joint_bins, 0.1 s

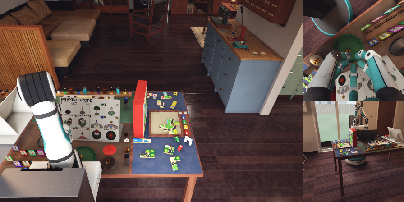R joints -26 1 141 -1 38 24, 349 143 960, 0 -1 -100, 100 4 0, 23, tips 0 -19 147, 18 -6 146, 11 16 146, -11 16 146, -19 -6 146. Torso joints 689. Base. Camera -454 -326 1880, 80 -3 -60, -2 -100 2

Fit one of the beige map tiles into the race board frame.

117 137 119 130 129 135 37 128 128 128 128 128 128 128 128 128 128 128 128 128 128 128 128 128 128 128
